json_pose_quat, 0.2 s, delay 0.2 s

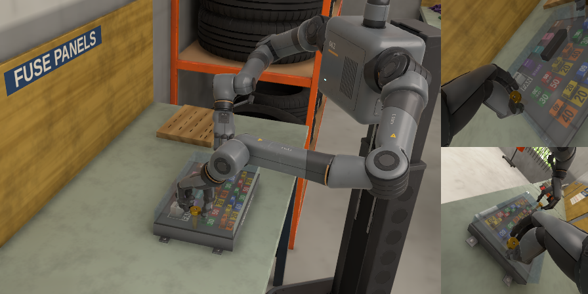R 418 -121 100, 1 1 -100, 29 96 1, 32, tips 17 23 124, 26 71 125, 6 71 125, -13 40 66. L 587 155 100, 1 1 -100, -61 80 0, 32, tips 17 -22 123, 26 -71 124, 6 -71 125, -13 -40 66. Base. Camera 884 1236 872, -28 -84 -46, -96 28 5
{"right": {"position": [0.418, -0.121, 0.100], "rotation": [0.005, 0.149, 0.989, 0.005], "gripper": 0.032, "thumb": [0.017, 0.023, 0.124], "index": [0.026, 0.071, 0.125], "middle": [0.006, 0.071, 0.125], "ring": [-0.013, 0.040, 0.066]}, "left": {"position": [0.587, 0.155, 0.100], "rotation": [0.005, -0.319, 0.948, 0.004], "gripper": 0.032, "thumb": [0.017, -0.022, 0.123], "index": [0.026, -0.071, 0.124], "middle": [0.006, -0.071, 0.125], "ring": [-0.013, -0.040, 0.066]}, "base": [0.000, 0.000, 0.000]}

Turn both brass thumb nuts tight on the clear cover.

{"right": {"position": [0.416, -0.123, 0.100], "rotation": [0.003, 0.170, 0.985, 0.000], "gripper": 0.007, "thumb": [0.019, 0.043, 0.118], "index": [0.024, 0.059, 0.122], "middle": [0.006, 0.061, 0.122], "ring": [-0.013, 0.040, 0.062]}, "left": {"position": [0.586, 0.155, 0.101], "rotation": [0.002, -0.257, 0.966, 0.006], "gripper": 0.005, "thumb": [0.020, -0.054, 0.113], "index": [0.024, -0.055, 0.120], "middle": [0.006, -0.054, 0.119], "ring": [-0.013, -0.040, 0.063]}}
